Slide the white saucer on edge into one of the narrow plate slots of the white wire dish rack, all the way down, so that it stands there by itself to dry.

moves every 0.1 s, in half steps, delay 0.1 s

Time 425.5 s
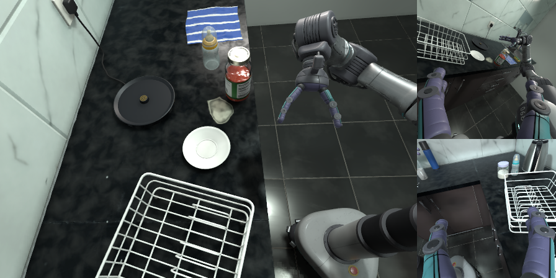C561 R539594312484536408402503519083t500450596i508549597m492549597e583618367 L597585216432518571559458568083t500550596i508451597m492451597e680590186

hold
R496506502505502502500t500504500i500496500m500496500
R490518507514504504500t500507500i500493500m500493500
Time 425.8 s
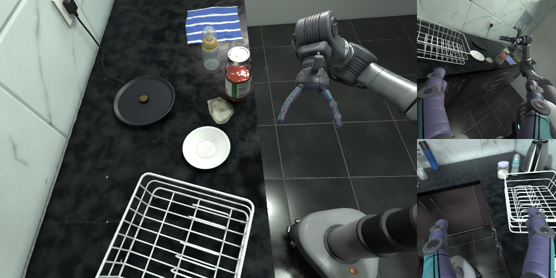C561 R539594312483536408402503519083t500450596i508549597m492549597e583618367 L597585216432518571559458568083t500550596i508451597m492451597e680590186

R483532511522506507500t500510500i500490500m500490500
R478542514529508507500t500510500i500490500m500490500
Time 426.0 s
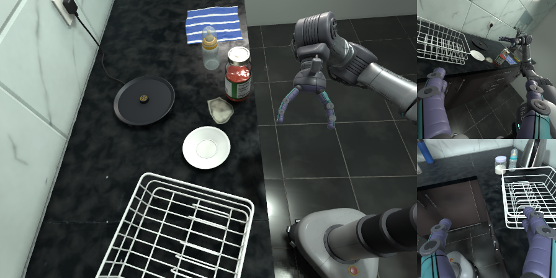C561 R538597313481542411402499521076t500456596i508543597m492543597e583617367 L597585216432518571559458568083t500550596i508451597m492451597e680590186

R475546516532510508500t500509500i500490500m500490500
R475548516532510508500t500507500i500489500m500489500
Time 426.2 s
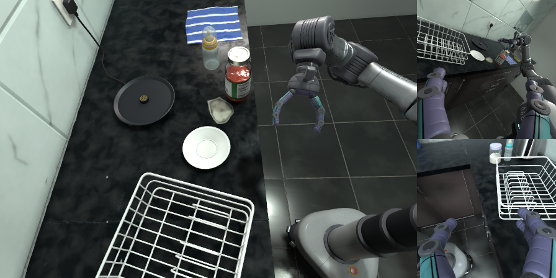C561 R535602314477551417403494524064t500462596i508537597m492537597e583617367 L597585216432518571559458568083t500550596i508451597m492451597e680590186

R475548516533510507500t500506500i500489500m500489500
R475548516533510507500t500505500i500489500m500489500
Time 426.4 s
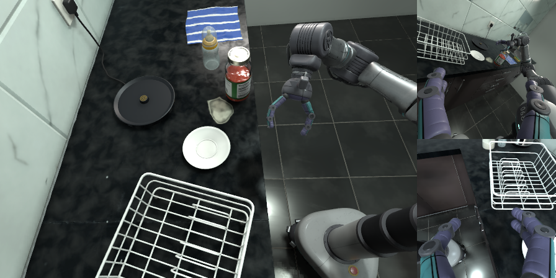C561 R532608316472560425404488526053t500466597i508531597m492531597e584617367 L597585216432518571559458568083t500550596i508451597m492451597e680590186

R474548514533510510500t500506500i500489500m500489500
R474548514533510510500t500507500i500489500m500489500
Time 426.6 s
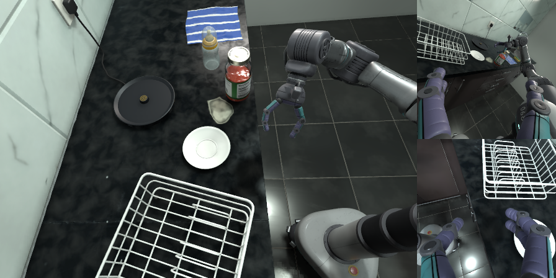C561 R529613318467568434406482528044t500469597i508524597m492524597e584616367 L597585216432518571559458568083t500550596i508451597m492451597e680590186

R476548515533510507500t500508499i500494499m500494499
R476548515533510507500t500508499i500495499m500495499
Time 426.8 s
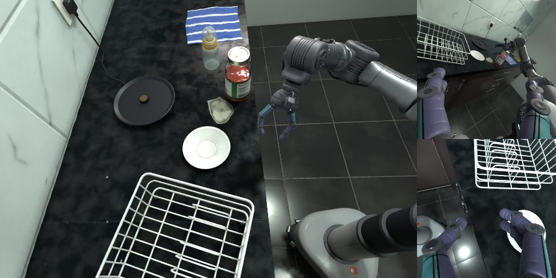C561 R526619320462574445408475529034t500473597i508518597m492518597e584616367 L597585216432518571559458568083t500550596i508451597m492451597e680590186

R474548514533510510500t500507500
R475548516533510510500t500505500
